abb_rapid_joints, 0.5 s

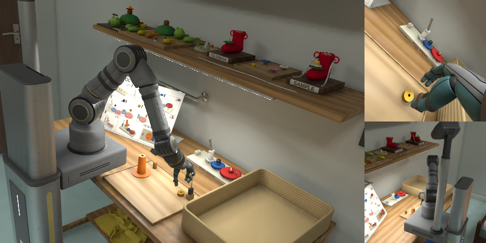R joints 60 31 -12 124 -97 -39 45, 267 -316 75, 0 0 -100, 99 -15 0, 40, tips 13 13 105, 20 65 105, 5 66 105. Torso joints 575. Base. Camera -587 -1003 811, 70 59 -41, 67 -73 10
MoveAbsJ [60.4,30.7,-12.4,123.6,-97.1,-38.5,45.0], vmax, fine, tool0;
g_MoveTo 40.1;
Set_thumb [12.5,12.8,104.8];
Set_index [20.1,65.5,105.3];
Set_middle [5.2,65.7,105.0];
Set_torso [575.3];
Set_base [0.0,0.0,0.0];

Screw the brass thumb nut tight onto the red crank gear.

MoveAbsJ [62.0,39.5,-10.2,120.6,-88.5,-37.8,35.5], vmax, fine, tool0;
Set_thumb [12.6,12.2,104.7];
Set_index [20.0,65.5,105.2];
Set_middle [5.5,65.9,105.8];
Set_base [-0.2,0.0,0.0];
